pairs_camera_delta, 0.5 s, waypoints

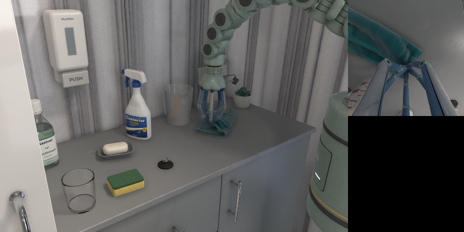R 150 17 1194, 0 92 38, -72 27 -65, 2, tips 0 -4 189, 6 -2 192, 6 8 192, -5 6 192, -5 -2 191. Camera 535, 0 -92 -39

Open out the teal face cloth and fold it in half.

position x=-3 y=-11 z=+23 rotation rx=+5.9 ry=-4.1 rz=+8.6 grip=+68 thumb thumb_x=+0 thumb_y=+33 thumb_z=-21 index index_x=-52 index_y=+17 index_z=-38 middle middle_x=-34 middle_y=-46 middle_z=-39 ring ring_x=+32 ring_y=-44 ring_z=-38 little little_x=+50 little_y=+16 little_z=-36
